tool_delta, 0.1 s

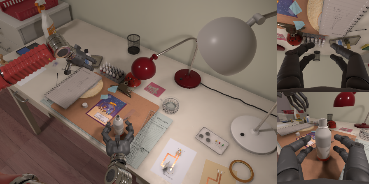R -74 772 526, -7 12 99, 100 -1 7, 61, tips 18 -39 146, 18 38 146, -18 38 146, -18 -38 146. L -244 674 828, 24 81 54, -91 0 42, 44, tips 18 30 146, 18 -30 147, -18 -30 146, -18 30 147. Camera 838, 1 72 69, 100 -2 0

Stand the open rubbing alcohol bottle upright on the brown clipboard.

R505500484500500500506t500497500i500504500m500504500r500497500 L500500500500500500499t500500500m500500500
